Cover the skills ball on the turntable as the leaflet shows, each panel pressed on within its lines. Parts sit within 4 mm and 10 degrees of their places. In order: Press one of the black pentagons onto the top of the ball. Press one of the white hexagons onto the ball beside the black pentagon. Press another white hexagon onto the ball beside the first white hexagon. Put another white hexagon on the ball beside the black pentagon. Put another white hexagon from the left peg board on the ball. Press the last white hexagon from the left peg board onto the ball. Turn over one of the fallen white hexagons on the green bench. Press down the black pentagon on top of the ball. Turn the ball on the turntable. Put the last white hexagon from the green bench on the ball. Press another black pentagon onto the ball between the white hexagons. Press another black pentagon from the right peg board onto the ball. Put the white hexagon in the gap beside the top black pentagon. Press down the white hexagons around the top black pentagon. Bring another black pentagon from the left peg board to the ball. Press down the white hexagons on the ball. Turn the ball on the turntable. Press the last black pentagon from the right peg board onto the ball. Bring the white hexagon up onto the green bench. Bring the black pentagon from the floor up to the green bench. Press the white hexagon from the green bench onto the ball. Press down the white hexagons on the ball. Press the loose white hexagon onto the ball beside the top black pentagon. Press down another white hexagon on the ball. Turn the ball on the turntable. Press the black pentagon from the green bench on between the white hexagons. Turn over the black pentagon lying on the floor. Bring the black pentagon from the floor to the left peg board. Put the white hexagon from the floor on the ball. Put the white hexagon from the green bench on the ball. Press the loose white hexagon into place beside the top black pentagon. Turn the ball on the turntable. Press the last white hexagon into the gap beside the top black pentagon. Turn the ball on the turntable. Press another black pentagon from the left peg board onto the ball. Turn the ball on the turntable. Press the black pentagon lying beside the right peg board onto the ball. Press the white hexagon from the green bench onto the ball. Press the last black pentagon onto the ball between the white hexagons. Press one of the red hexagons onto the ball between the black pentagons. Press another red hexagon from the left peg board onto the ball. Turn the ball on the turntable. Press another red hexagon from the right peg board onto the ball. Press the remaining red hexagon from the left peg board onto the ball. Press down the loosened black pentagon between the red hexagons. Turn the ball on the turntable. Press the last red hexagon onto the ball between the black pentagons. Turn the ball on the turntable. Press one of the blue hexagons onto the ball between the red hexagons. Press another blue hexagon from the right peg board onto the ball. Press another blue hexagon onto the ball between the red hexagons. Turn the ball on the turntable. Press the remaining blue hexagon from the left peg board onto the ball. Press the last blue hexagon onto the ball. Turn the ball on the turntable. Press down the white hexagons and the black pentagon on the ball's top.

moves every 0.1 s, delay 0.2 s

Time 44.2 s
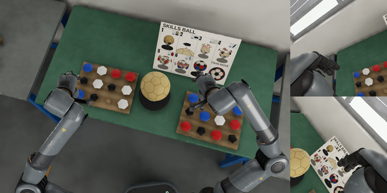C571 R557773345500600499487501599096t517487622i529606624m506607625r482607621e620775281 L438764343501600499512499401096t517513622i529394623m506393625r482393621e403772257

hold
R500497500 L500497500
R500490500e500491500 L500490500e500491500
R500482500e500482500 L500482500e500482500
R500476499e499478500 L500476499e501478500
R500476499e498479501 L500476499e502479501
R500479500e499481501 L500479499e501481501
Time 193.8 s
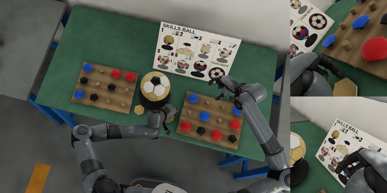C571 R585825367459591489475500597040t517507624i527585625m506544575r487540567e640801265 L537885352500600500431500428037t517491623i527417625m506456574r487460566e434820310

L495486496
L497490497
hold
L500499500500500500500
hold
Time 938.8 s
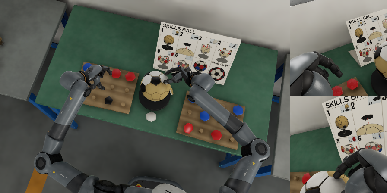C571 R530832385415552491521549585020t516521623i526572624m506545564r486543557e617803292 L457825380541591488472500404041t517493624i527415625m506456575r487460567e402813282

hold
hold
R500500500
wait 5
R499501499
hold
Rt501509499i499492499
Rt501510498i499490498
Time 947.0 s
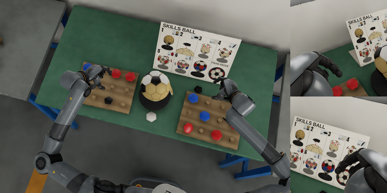C571 R586823367459591512528500596040t517507623i527585625m506544575r487540567e643786257 L456825380541591488472500404041t517493624i527415625m506456575r487460567e402813282

hold
hold
R500500500 L503502498500498500500t500495500i499506500
L506505495500495500500t500489500i499511500
L508508492499492500500t500499500i500502500m500500499r500500499
L512511489499489500500t501500500i500500501
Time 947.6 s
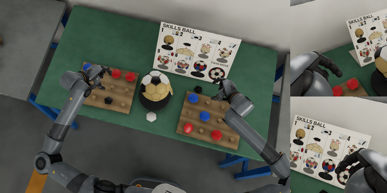C571 R585825367459591512528500596040t517507623i527585625m506544575r487540567e643786257 L457825380541591489473500404040t517492624i527416625m506456575r487460567e402813282

L518516485500486500500t500500499i500503500m500501500r500501500
L523521480499484500500t500498500m500500501r500500501
L529527475499482500500t500496500
L534532473499482500500t500495500i500502500
L536535472499482499500
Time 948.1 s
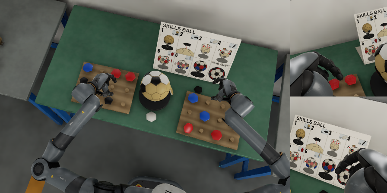C571 R586825367459591512528500596040t517507623i527585625m506544575r487540567e643787257 L465833373542591497496498400030t517487623i526424625m506457575r487460567e399815274

L537536472499482499500t499500500i500502500m500500499r500500499
L537538474499482500500t500501500
L537538476499482500500t500499500i500499500
L537539478499482500500i500499500
L536539480499481500500m500500501
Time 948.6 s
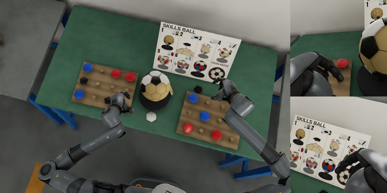C571 R585825367459591512528500596040t517507623i527585625m506544575r487540567e643787257 L484852358541591509530496405026t517484624i526427625m506456575r487460566e404829272

L534537485500482500500r500500501
L529534490500484500500e535527509
L523529495499486500500e530520508
L517525499499489500500e525515505
L511518502499494500500
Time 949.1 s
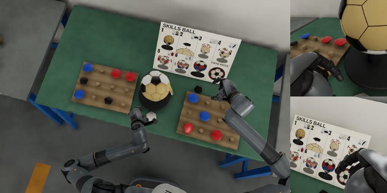C571 R586825367459591512528500596040t517507623i527585625m506544575r487540567e643787257 L503873349536591521560495420024t517482623i526426625m506456575r487460567e423848276

L506511502500497500500
L503505501
hold
hold
L502503503
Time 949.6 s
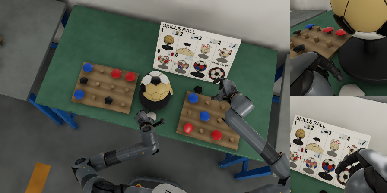C571 R586825367459591512528500596040t517507623i527585625m506544575r487540567e643787257 L509881349533591524569494428024t517482623i526426625m506456575r487460567e431853278

L505506505500499499500
L505507505
L504507504501499500500
L502507502
L501506501
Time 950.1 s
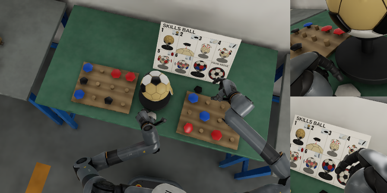C571 R586825367459591512528500596040t517507623i527585625m506544575r487540567e643787257 L510884351533591525570494429024t517482623i526426625m506456575r487460567e433853279

L500504500
hold
hold
hold
hold
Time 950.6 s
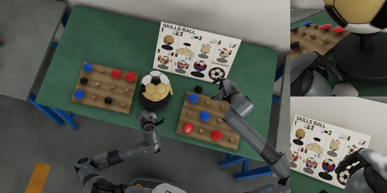C571 R586825367459591512528500596040t517507623i527585625m506544575r487540567e643787257 L511886352533591526570494429024t517482623i526426625m506456575r487460567e434854278

L500501500
L500502500
L500502500
L500502500
L500502499
L500502499
L500502500
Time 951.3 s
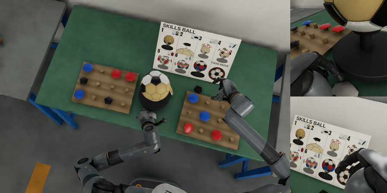C571 R586825367459591512528500596040t517507623i527585625m506544575r487540567e643787257 L511887352533591526570494429024t517482623i526426625m506456575r487460567e434854278

hold
L500502500
hold
L500500500
hold
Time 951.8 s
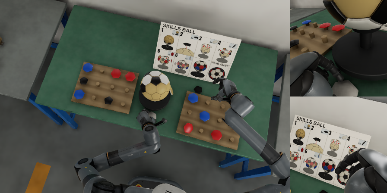C571 R586825367459591512528500596040t517507623i527585625m506544575r487540567e643787257 L511888352533591526570494429024t517482623i526426625m506456575r487460567e434854278

hold
hold
hold
Lt499499500
hold
L499501500
L499503500
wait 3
Lt500496500i500504500
